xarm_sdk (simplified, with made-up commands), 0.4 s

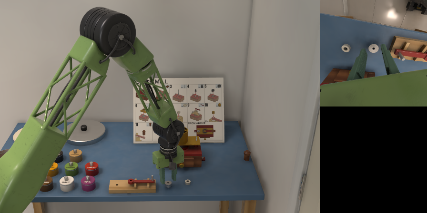R 722 -147 27, 0 0 -100, -89 46 0, 38. Base. Camera -285 -900 1002, 70 55 -46, 61 -79 -1
arm.set_servo_cartesian([721.7, -147.3, 26.8, -180.0, 0.3, -117.6])
arm.set_gripper_position(309)
base.move(0.0, 0.0, 0.0)

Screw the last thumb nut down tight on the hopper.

arm.set_servo_cartesian([722.3, -147.1, 5.8, -180.2, -0.2, -118.1])
